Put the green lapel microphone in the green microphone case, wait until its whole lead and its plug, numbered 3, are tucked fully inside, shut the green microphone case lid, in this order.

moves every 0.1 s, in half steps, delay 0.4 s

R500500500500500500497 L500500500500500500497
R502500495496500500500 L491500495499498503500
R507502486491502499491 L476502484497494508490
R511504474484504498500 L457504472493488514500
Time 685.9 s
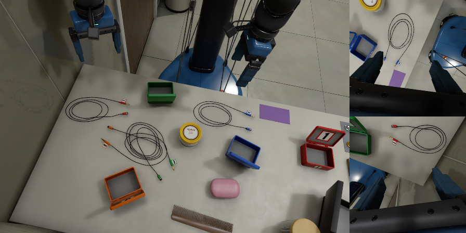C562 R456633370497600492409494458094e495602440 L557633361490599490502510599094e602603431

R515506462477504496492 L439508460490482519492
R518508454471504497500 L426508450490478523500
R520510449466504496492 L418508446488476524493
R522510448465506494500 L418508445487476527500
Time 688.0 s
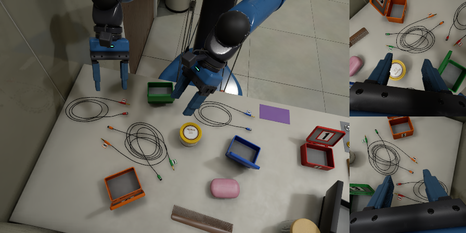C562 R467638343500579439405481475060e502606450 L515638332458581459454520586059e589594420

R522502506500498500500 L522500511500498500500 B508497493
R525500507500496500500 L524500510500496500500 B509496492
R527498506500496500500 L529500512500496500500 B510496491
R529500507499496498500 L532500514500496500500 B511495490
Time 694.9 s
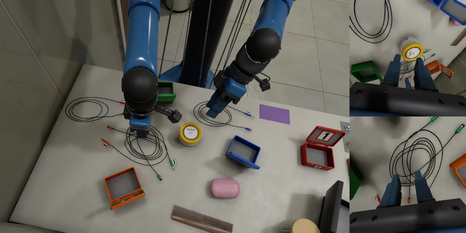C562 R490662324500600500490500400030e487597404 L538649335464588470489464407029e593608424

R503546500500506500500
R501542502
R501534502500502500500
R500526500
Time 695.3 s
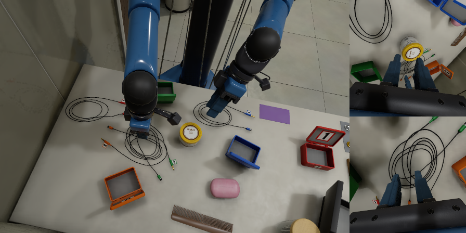C562 R490666324500600500489500401030e488596403 L538648335464588470489464408029e593608424

R500522500
R501514502
hold
hold
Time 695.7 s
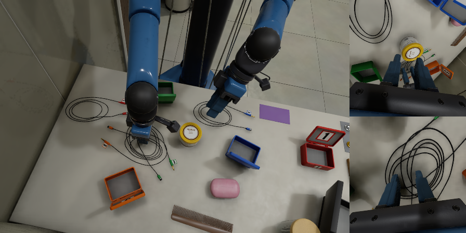C562 R490676324500600501486501401033e488595400 L538648335464588470489464408029e593608424

hold
R500506503
R500502503
R501502502500500500500
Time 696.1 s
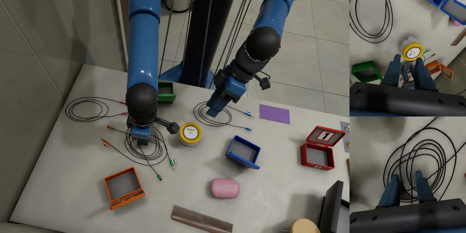C562 R490677324500600500486500401033e488594399 L538648335464588470489463408029e593608424

hold
hold
R501502502500500500495
hold
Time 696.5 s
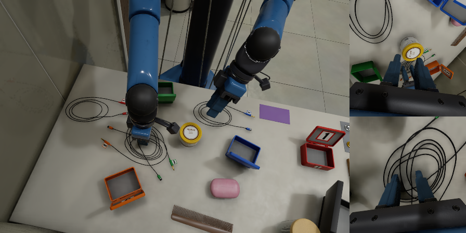C562 R490677324500600500486500401033e488594400 L538649335464588470489464408029e593608424

hold
hold
R500502500500500500495
hold
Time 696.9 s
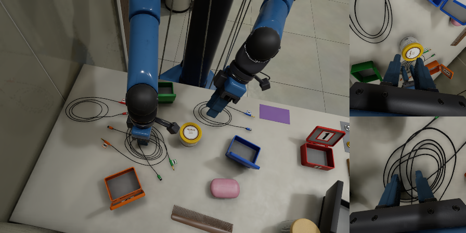C562 R490677324500600500486500401033e488594400 L538648335464588470489464408029e593608424

R500502500500500500495
hold
R498502501500500500495
hold
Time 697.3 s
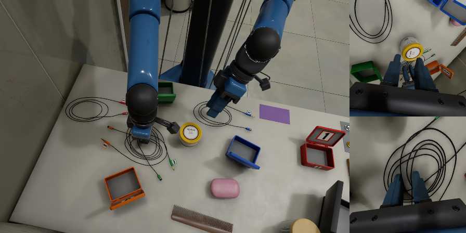C562 R490677324500600500486500401023e488595400 L538648335464588470489464408029e593608424

R498502501500500500496
hold
R500502500500500500497
hold
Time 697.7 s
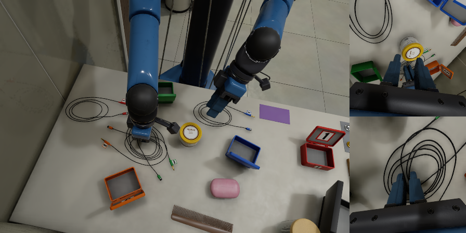C562 R490677324500600500486500401013e488594400 L538648335464588470489464408029e593608424

R500502500
hold
R500502500500500500497
hold
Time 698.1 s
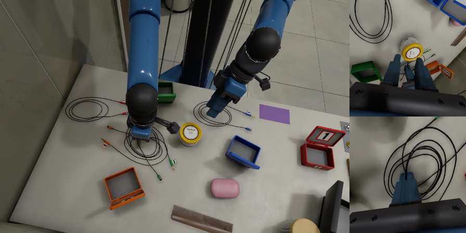C562 R490677324500600500486500401002e488595400 L538648335464588470489464408029e593608424

hold
R497490500500500500505
R494480499500500497500
R495480496498502487500
R495486496495504476500 L497498500
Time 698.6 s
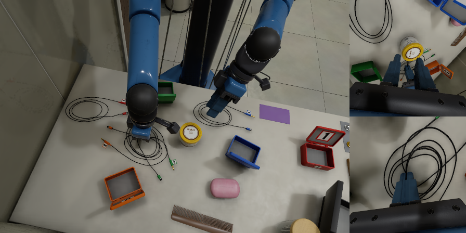C562 R490677324500600500486500401001e488595400 L538648335464588470489464408029e593608424

R492490496493506470500 L484500499503500498500
R490492497492506466500 L468504501507500492500
R489492495492506466500 L448508500512498486500
R488492494492506466500 L433510497515496484500
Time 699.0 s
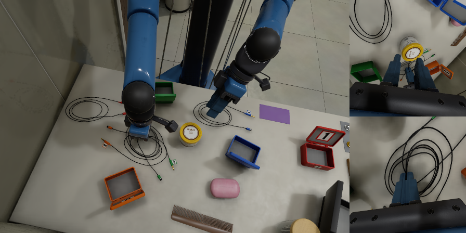C562 R489674323504600499485500401002e486595401 L538649335464588470489464407029e593608424

R488492494492506466500 L420512496519498481500
R488490494492506466500 L414512498519498479500
R489488495492506466500 L422512498516498481500
R489488495492506466500 L430514499515498484500
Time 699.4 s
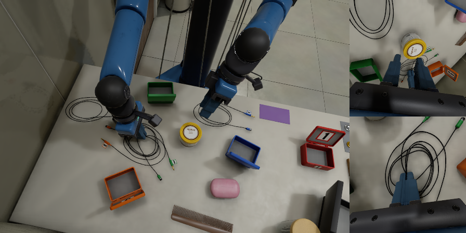C562 R488672323528596493480498402002e481597404 L531649335469592474488469406029e590609417

R489488495492504466500 L438516500513498488500
R488488494492506466500 L443518500512498489503
R489488495493506470500 L446520497511498487500
R490490497494504475500 L446520497509498489500
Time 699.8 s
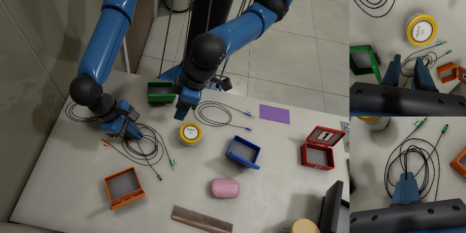C562 R485670321552584486475498403002e474596403 L514652334484598486486484402029e576607400

R493494498497502485500 L454516499509500491500
L467512499505500494503
L483506500503500498500
hold
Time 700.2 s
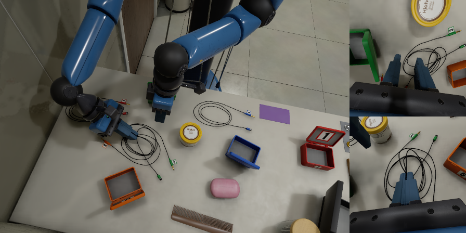C562 R483668320570568478471500404002e467592399 L500657334495600495487495401029e562602390

hold
hold
hold
hold
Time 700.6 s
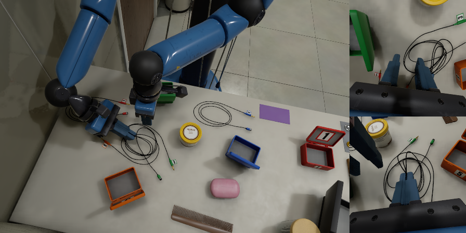C562 R481667320574563477470500405002e464589397 L492660333501600500487500401032e554598385

hold
hold
hold
hold
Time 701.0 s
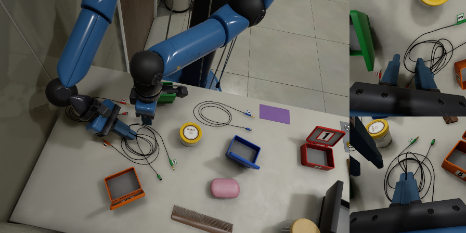C562 R482667320574563477470500405002e464589397 L493660334500600500487500401032e554598385

hold
hold
hold
hold
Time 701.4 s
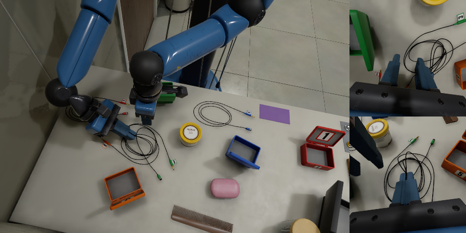C562 R482667320574563477470500405002e464589397 L493660333500600500487500401032e554598385

hold
L499514498500504500500
L496530498500508500497
L495538496500510500500
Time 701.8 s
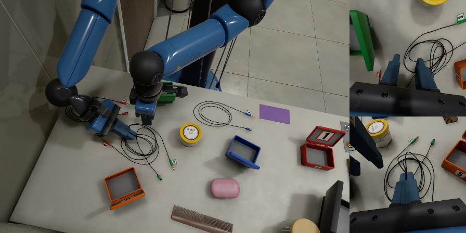C562 R482667320574563477470500405002e464589397 L493660333500600500487500401032e554598385

L495542496500512500500
L495540496498512501500
L496534498498510501500
L498530501
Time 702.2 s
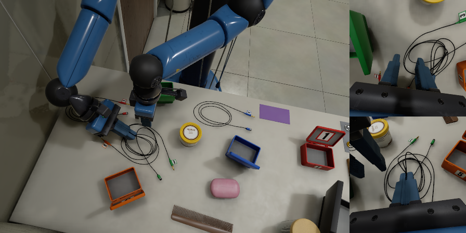C562 R482667320574563477470500405002e464589397 L492663333500600500484500401032e553597384

L500524500
L500520500
L500520500
L500512500
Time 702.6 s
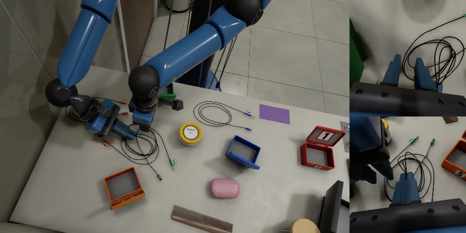C562 R482667320574563477470500405002e464589397 L491672332500600500475500403029e551595382

hold
hold
L501502502500500500495
hold
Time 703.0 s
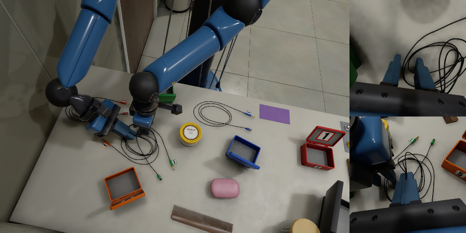C562 R482667320574563477470500405002e464589397 L491677333500600500475500403029e550594381

hold
hold
L500502500500500500495
hold
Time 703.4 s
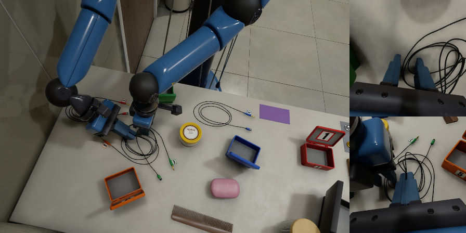C562 R482667320574563477470500405002e464589397 L491677332500600500475500403029e550594381

L500502500500500500495
hold
L500502500500500500495
hold
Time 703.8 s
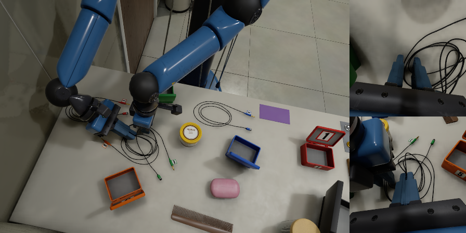C562 R482667320574563477470500405002e464589397 L491677333500600500475500403020e550594381

L500502500500500500497
hold
L502502499500500500497
hold
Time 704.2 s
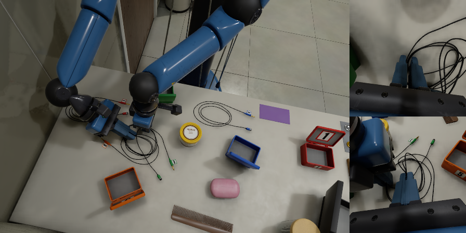C562 R482667320574563477470500405002e464589397 L491677333500600500475500403010e550594381

hold
hold
L506490501
L512480503500500500505
